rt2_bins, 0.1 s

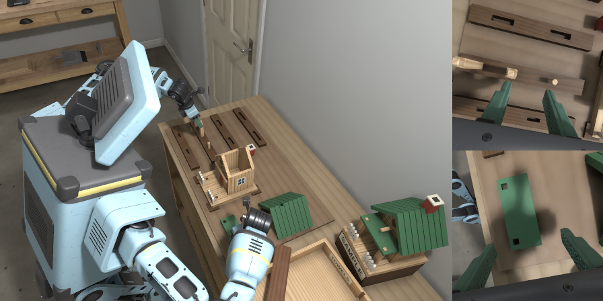R 365 -375 935, 10 33 -94, 96 -28 1, 90. L 567 145 992, 32 -9 -94, -28 -96 0, 45. Base. Camera -25 -730 1923, 45 52 -73, 75 -66 0

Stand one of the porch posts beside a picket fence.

0 128 128 128 128 128 128 47 132 133 126 128 128 128 151 128 128 128
